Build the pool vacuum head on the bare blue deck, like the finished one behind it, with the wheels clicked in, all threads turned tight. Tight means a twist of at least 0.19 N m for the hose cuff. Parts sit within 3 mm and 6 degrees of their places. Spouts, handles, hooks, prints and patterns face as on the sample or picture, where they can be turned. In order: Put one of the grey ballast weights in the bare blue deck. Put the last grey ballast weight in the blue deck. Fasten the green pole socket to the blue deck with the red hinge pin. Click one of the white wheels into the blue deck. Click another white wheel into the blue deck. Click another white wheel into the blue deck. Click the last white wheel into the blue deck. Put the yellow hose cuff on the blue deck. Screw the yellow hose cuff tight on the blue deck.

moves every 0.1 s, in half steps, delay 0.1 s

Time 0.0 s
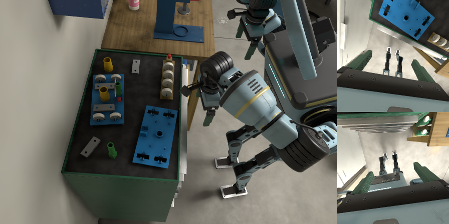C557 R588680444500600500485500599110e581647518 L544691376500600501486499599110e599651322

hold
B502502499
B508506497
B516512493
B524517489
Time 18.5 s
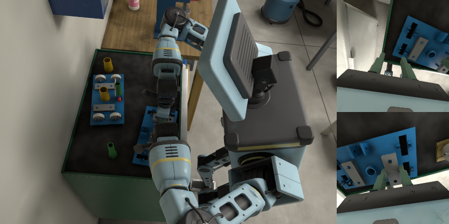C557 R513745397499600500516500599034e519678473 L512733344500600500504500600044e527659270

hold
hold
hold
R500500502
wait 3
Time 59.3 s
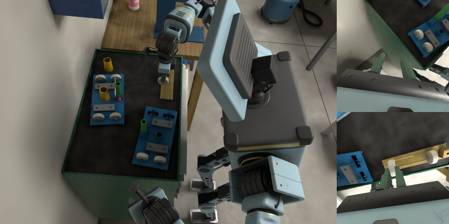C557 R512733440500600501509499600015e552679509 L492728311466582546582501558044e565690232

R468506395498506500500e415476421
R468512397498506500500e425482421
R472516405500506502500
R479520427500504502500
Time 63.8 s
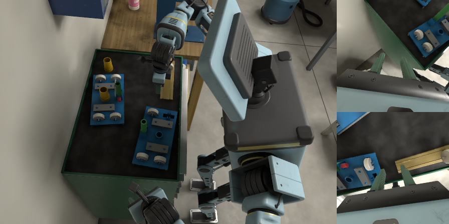C557 R509734433500600500512500599042e541676500 L492728311466582546582501558044e566690232

R528498607502496498500e593530562
R528502607502496500500e594536554
R528506607500496500500e596542546
R526508607500496500500e596542538
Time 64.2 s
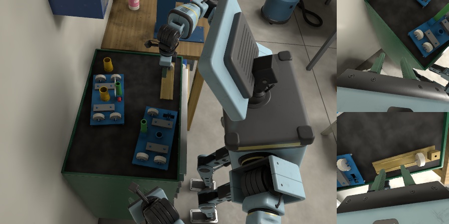C557 R515734456500600500509500600042e561683514 L492728311466582546582501558044e566690232

R526512601502496498500
R519516579502496500500
R512518552
R507512526
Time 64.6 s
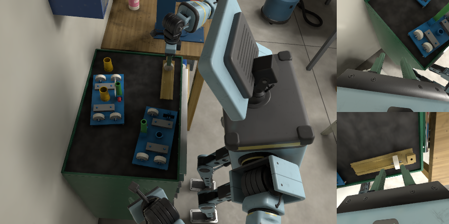C557 R520736475500600500506501600042e580692521 L492728311466582546582501558044e566690232

R502504508
hold
hold
R498520500500498500500
R496538500
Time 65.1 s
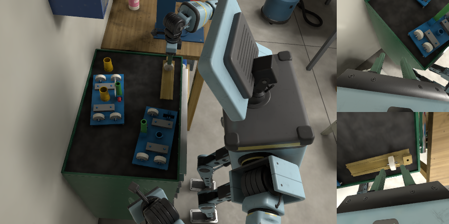C557 R520737477500600500506500600042e583693521 L492728311466582546582501558044e566690232

R498544498
R500536498500498500500
R500522500
R500508500500500500500
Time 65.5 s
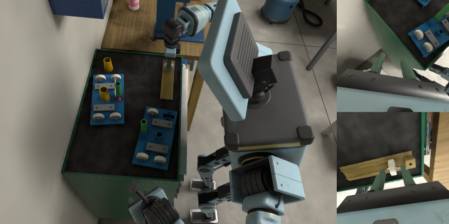C557 R520745477500600500504500600042e583695521 L492728311466582546582501558044e566690232

hold
R500500500500500500460
R500500500500500500460
R500500500500500500460
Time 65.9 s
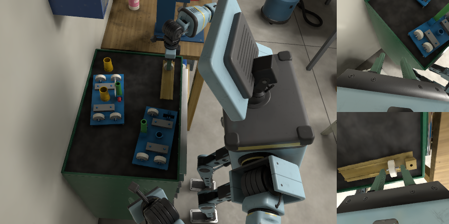C557 R520746477500600500504500600042e583695521 L492728311466582546582501558044e566690232

R500500500500500500472
hold
hold
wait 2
R500474500
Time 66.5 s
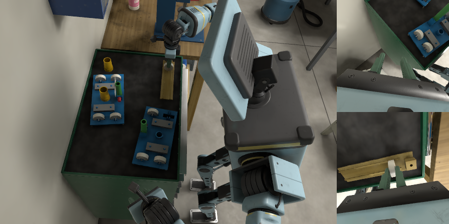C557 R520746477500600500504500600015e583695521 L492728311466582546582501558044e566690232

R500448496
R499444472500502500500
R500454444500504500500
R501468414500504500500e439462486
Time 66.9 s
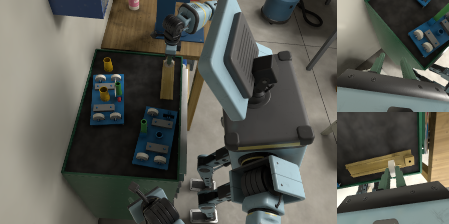C557 R520738475500600500505500600015e581693521 L492728311466582546582501558044e566690232

R500480396500504500500e423454477
R500488388498504500500e413452469
R500496388498506498500e410458457
R502498388e408456450
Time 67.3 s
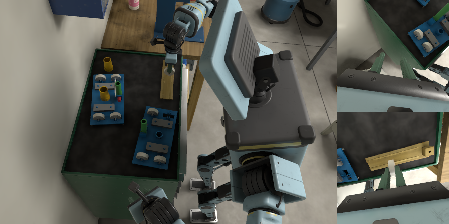C557 R520733454500600501508499600015e565684516 L492728311466582546582501558044e566689232

R502502386498504500500e405456436
R500504388498506500500e407462428
R502508388498506500500e411466419
R500512390498506500500
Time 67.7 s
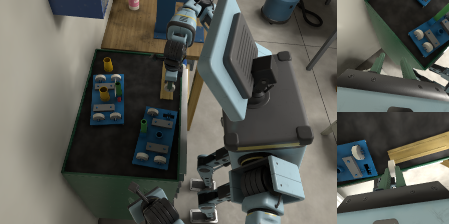C557 R520733430500600501512499599015e545675503 L492728311466582546582501558044e565690232

R500516396
R499518418498504500500
R500520444
R501514474
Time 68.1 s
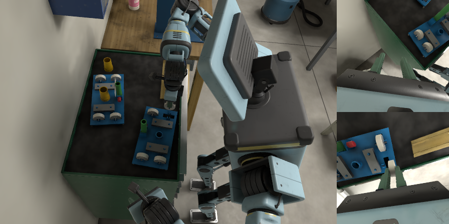C557 R520737409501600500516500599015e529671485 L492728311466582546582501558044e565690232

hold
hold
hold
R498506498502500500500e498492492
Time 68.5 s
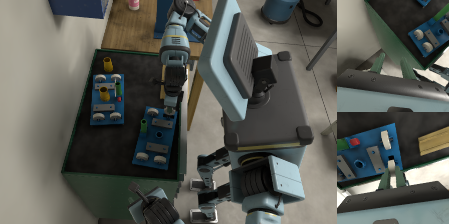C557 R521738406501600500516500599015e527672482 L492728311466582546582501558044e565690232

R496512498504502500500e495492486
R496518498e494502490
R500520500e494512498
R502524500
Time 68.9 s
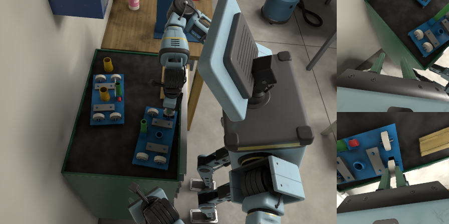C557 R520741405501600501517499599015e526671480 L492728311466582546582501558044e566690232

R500524500
R500512500
R500504500
hold
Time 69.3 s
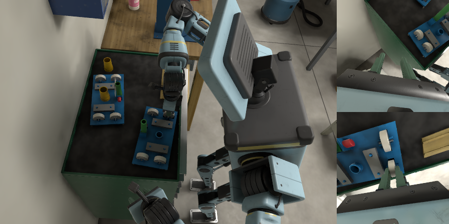C557 R520745405501600501517499599015e525674480 L492728311466582546582501558044e566690232

hold
R500510500
R500520500
R500524500
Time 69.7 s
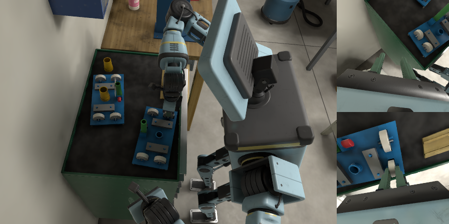C557 R520746405501600501517499599015e524674480 L492728311466582546582501558044e566690232

R500522500
R500526500
R500532500
R500534500
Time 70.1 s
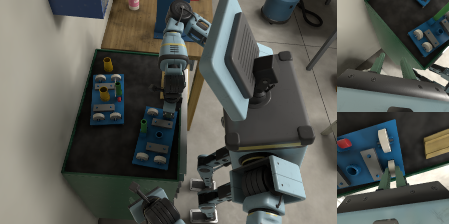C557 R520748405500600501517499599015e524675480 L492728311466582546582501558044e566690232

hold
hold
hold
R500516500
R500500500500500498515
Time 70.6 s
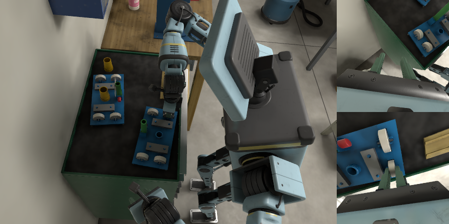C557 R520748405500600501517499599015e524676480 L492728311466582546582501558044e565690232

R500496500
hold
hold
hold
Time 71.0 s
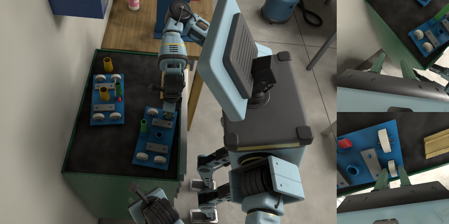C557 R520747405501600501517499599030e524676480 L492728311466582546582501558044e565690232

hold
R498478500e506482498
R496458504500500500536e512474504
R485452523e523480523
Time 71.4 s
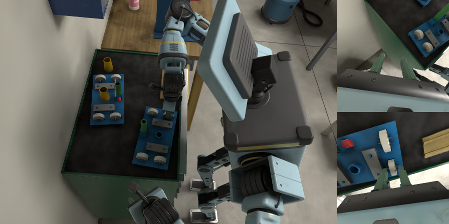C557 R520744406501600501517499599030e524674480 L492728311466582546582501558044e565690232

R470460547500498500500e532490543
R453470568500496500500
R441482580500496500500
R435488587500496500500
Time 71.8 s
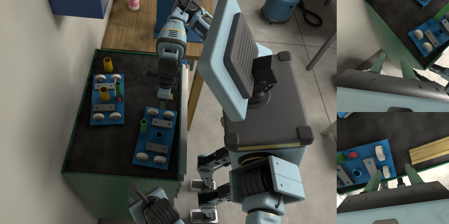C557 R512736416500600501515499599066e531672488 L492728311466582546582501558044e566690232

R433490587
R431494583500496500500e529512533
R427494581
R425496579502496502500
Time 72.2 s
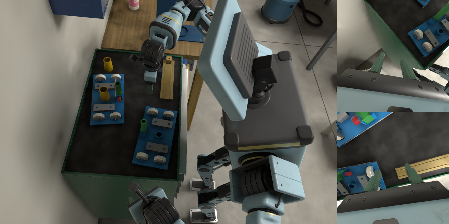C557 R498734434501600500512500599066e539676498 L492728311466582546582501558044e566690232

R425500577
R421500575500496500500
R419500573500496500500
R417502569e481504485
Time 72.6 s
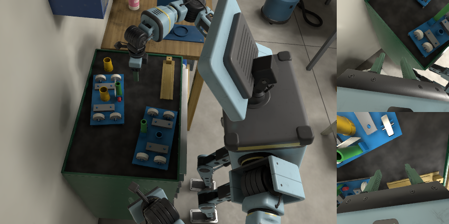C557 R483734449501600500510500599066e540679500 L492728311466582546582501558044e566690232

R417502565502496502500e473504477
R414504563e465508469
R412506561500496500500e458510460
R414506557e454512452
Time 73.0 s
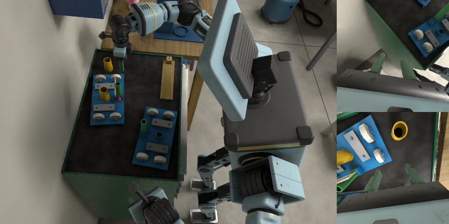C557 R463734465501600500508500600066e535681496 L492728311466582546582501558044e565690232

R420510551500496502500e452514446
R433514539
R449514526502498502500
R470512511
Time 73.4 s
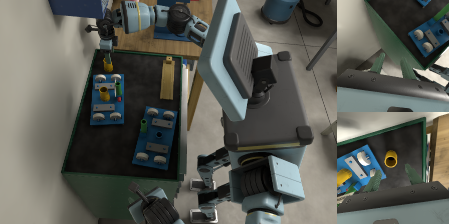C557 R448737475501600499505501600066e525683485 L492728311466582546582501558044e566690232

hold
hold
R500500500
hold
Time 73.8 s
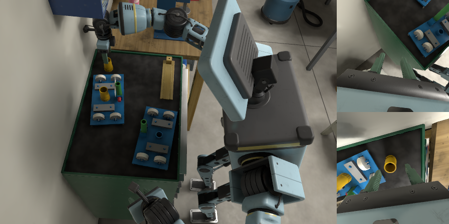C557 R445738476500600500505500600066e522685481 L492728311466582546582501558044e566690232

R498510494
R496524488
R496534488
R498536494
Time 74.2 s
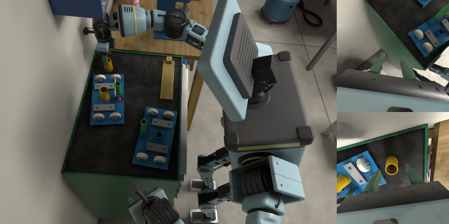C557 R445741475500600500505500600066e522686480 L492728311466582546582501558044e566690232

R498534498
R500530502
R500520500
R500508500
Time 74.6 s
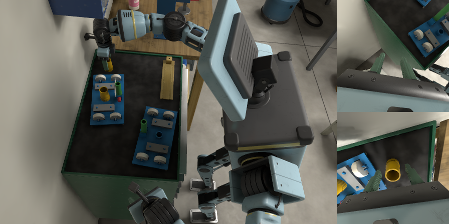C557 R444748475500600500505500600066e521690480 L492728311466582546582501558044e566690232

hold
R500500500500500500460
R500500500500500500460
R500500500500500500460
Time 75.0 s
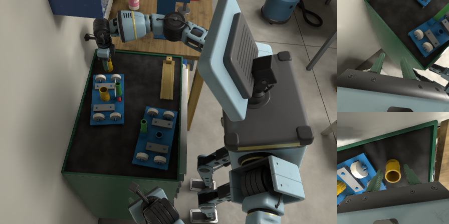C557 R444748474500600500505500600057e521690480 L492728311466582546582501558044e566690232

R500500500500500500460
R500500502500500500490
R500500500500500500490
R500500500500500500490
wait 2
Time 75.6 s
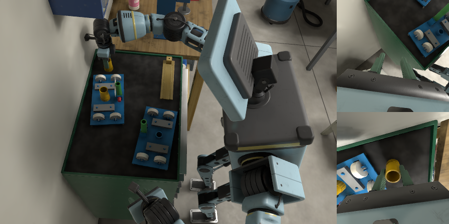C557 R444748475500600500505500600037e521690480 L492728311466582546582501558044e566690232

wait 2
R500486500
R502468498
R512448488500498500500
R527438475500496500500
R548438454500496500500
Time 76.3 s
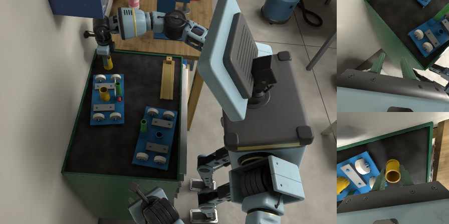C557 R445742473500600500504500600037e522687481 L492728311466582546582501558044e566690232

R566448435498494500500
R573462423498494500500e535466537
R573474419498494498500
R575482413500494498500
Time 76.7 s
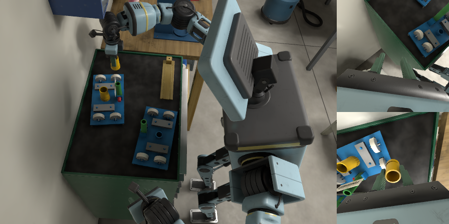C557 R458731461499600500500500600037e530679490 L492728311466582546582501558044e566690232

R573486411500494500500
R571490411498494500500
R568494409498494498500
R566496405498494498500e489482480
